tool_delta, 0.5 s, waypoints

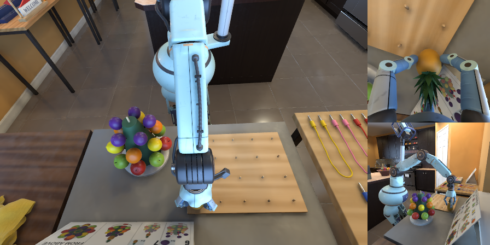R -1 598 148, 0 100 0, -12 0 -99, 53, tips 0 -34 147, 30 17 147, -30 18 147. Base. Camera 1426, -6 80 60, 100 7 0

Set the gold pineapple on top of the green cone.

R500500488500500500480t500514495i482489493m518490493 B500500500
